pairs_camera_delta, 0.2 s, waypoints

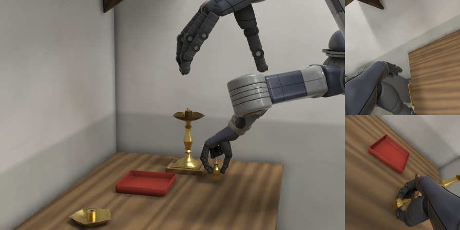R 135 166 1594, 0 98 20, -95 -6 30, 22, tips 14 29 124, 25 65 126, 6 66 125, -10 43 56, -22 42 51. L 77 -76 785, 0 98 20, 100 -1 7, 96, tips 15 12 123, 21 -106 124, 4 -106 125, -13 -107 122, -28 -104 102. Base. Camera 528, 1 -98 -20

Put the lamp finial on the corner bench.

R: position x=+1 y=+9 z=+2 rotation rx=+0.1 ry=-0.1 rz=+0.0 grip=-14 thumb thumb_x=+3 thumb_y=+21 thumb_z=-7 index index_x=-2 index_y=-10 index_z=-3 middle middle_x=+0 middle_y=-8 middle_z=-3 ring ring_x=+0 ring_y=+0 ring_z=+0 little little_x=+0 little_y=+0 little_z=+0 | L: position x=+0 y=+0 z=+0 rotation rx=+0.0 ry=+0.0 rz=+0.1 | base forward=+0 left=+0 turn_left=+0.0
